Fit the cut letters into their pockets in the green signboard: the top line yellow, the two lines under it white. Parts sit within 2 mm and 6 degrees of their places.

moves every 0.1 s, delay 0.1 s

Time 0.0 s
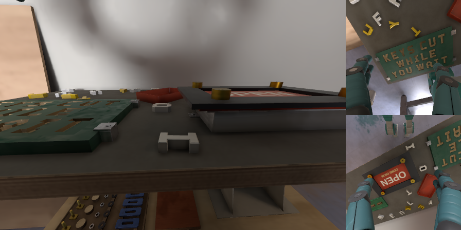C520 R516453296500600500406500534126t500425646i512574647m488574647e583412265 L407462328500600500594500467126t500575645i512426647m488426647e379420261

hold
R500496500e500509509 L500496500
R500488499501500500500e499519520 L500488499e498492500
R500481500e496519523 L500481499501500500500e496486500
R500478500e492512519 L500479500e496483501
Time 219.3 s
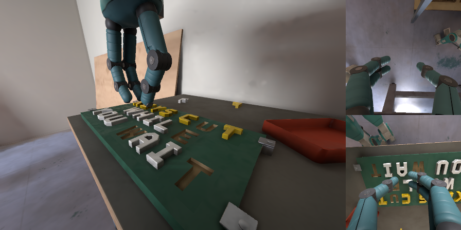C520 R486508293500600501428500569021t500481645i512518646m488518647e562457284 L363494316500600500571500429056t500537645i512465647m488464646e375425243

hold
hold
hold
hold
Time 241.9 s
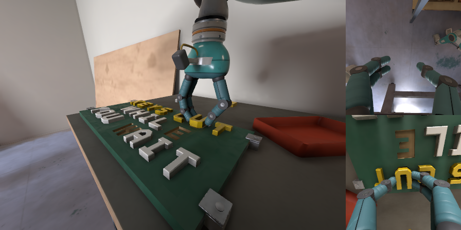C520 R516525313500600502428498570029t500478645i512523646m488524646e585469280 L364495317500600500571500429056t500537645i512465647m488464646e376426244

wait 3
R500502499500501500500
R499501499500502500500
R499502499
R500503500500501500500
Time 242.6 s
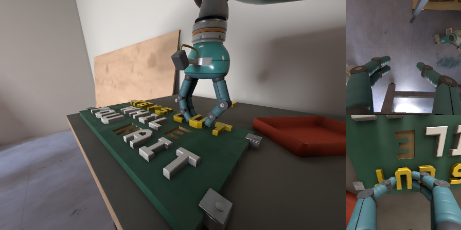C520 R516525313500600503429498571029t500478645i512523646m488524646e585469280 L364495317500600500571500429056t500537645i512465647m488464646e376426244

R500503500t500512497i500488497
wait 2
Rt500506498i500494498m500494498
R500501500t500500499i500501500m500501500
R500500500t500499500i500502500m500502500
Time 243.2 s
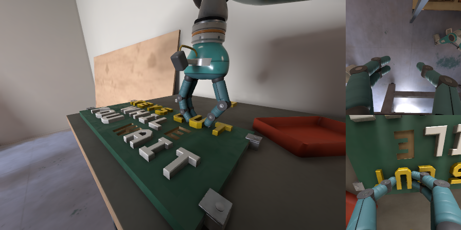C520 R516525313500600503430498571029t500477645i512523646m488524646e585469280 L364495317500600500571500429056t500537645i512465647m488464646e376426244

R500498500t500497500i500503500m500503500
R500495500t500497500i500503500m500504500
R500492500t500497500m500503500
R500492500t500497500m500501500
R500493500
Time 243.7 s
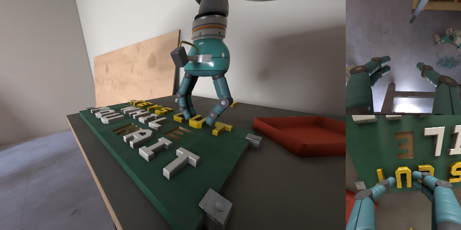C520 R516523313500600503430498571037t500474645i512527647m488528646e585468280 L364495317500600500571500429056t500537645i512465647m488464646e376426244

R500496500t500498500
hold
hold
R500499500t500504500i500496500m500496500
R500498500t500511500i500488500m500488500
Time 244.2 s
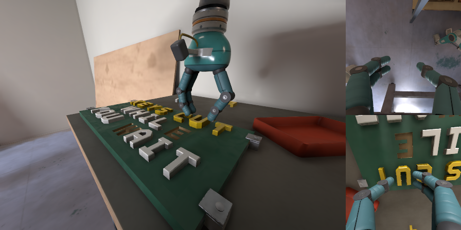C520 R516521313500600503430498571040t500471645i512528647m488528647e585467280 L364495317500600500571500429056t500537645i512465647m488464646e376426244

R500498500499499500500t500511500i500488500m500488500
Rt500511500i500488500m500488500
R500499501500499500500t500503499i500497499m500497499
R500499501500498500500t500511496i500491497m500491497
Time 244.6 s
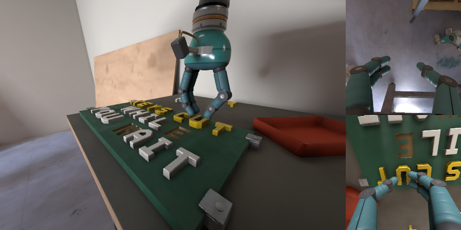C520 R516521313500600502430498571018t500482645i512516647m488517647e585467280 L364495317500600500571500429056t500537645i512465647m488464646e376426244

Rt500501500i500499500m500499500
R500501500499499500500t500509497i500492498m500493498
R500501500499499500500t500498502i500501501m500500501
R500501501t500503499i500497499m500497499
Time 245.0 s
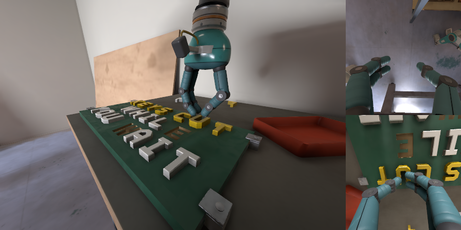C520 R516521313500600501428499569007t500488644i512511646m488512645e585467280 L364495317500600500571500429056t500537645i512465647m488464646e376426244

R500501501500499500500t500509496i500492497m500492497
R500502500t500500501i500500501m500500501
R500504500t500503500i500497500m500498500
R500507500t500492504i500506503m500506503
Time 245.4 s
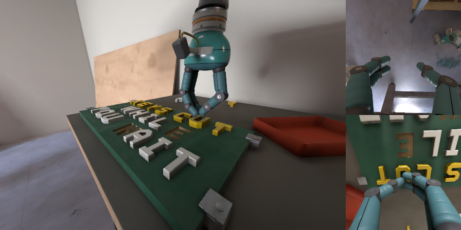C520 R516521313500600501427499568000t500494642i512506644m488506644e585467280 L364495317500600500571500429056t500537645i512465647m488464646e376426244

R500511500
R500514499
R500515499i500505501e500505500
R500516499t500495502m500504501
